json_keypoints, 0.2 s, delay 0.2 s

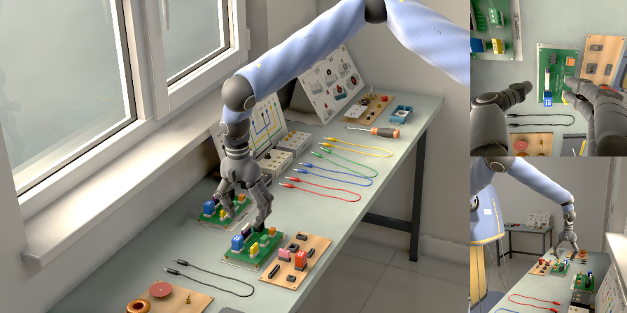R 799 -152 99, -6 1 -100, -100 3 6, 61, tips 0 -42 177, 15 41 178, -15 41 178. Camera 13 1255 1110, 44 -77 -46, -88 -47 -6
{"arm": {"points": [805.8, -152.8, 218.5, 839.0, -153.3, 96.4, 758.6, -150.8, 101.1], "thumb": [0.0, -42.4, 176.6], "index": [15.2, 40.7, 178.1], "middle": [-15.2, 40.8, 177.8]}}

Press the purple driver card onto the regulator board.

{"arm": {"points": [751.2, -156.5, 253.1, 818.1, -154.0, 144.9, 735.4, -151.3, 126.9], "thumb": [0.0, -44.7, 176.2], "index": [15.2, 43.3, 178.0], "middle": [-15.2, 42.7, 177.7]}}
